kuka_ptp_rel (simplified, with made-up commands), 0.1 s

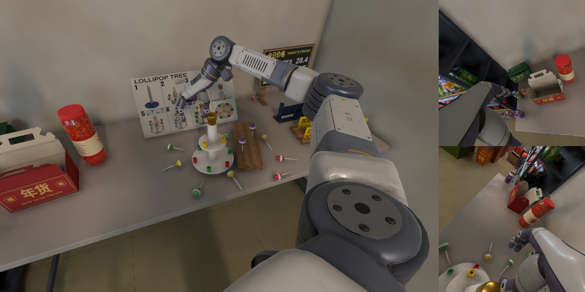R joints 80 71 -73 73 115 -74 -55, 567 -456 233, 0 0 -100, 59 81 0, 57, tips 15 16 124, 24 87 126, 6 88 126, -10 40 66, -22 39 59. L joints 118 18 -74 67 77 -98 47, 624 81 546, 0 0 -100, -100 0 0, 96, tips 15 12 123, 21 -106 124, 4 -106 125, -13 -107 122, -28 -104 102. Torso joints 691. Base. Head -48 42. Camera 107 -62 629, 50 -56 -66, -75 -66 0

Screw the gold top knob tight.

R: PTP_REL {A1 -0.31, A2 1.05, A3 0.23, A4 0.57, A5 0.32, A6 -0.21, A7 -0.43}
R: GRIP(64.7)
R: SET_thumb({thumb_x -0.4, thumb_y -1.9, thumb_z -0.1})
L: PTP_REL {A1 -0.02, A2 0.10, A3 0.02, A4 0.07, A5 0.02, A6 0.01, A7 -0.01}
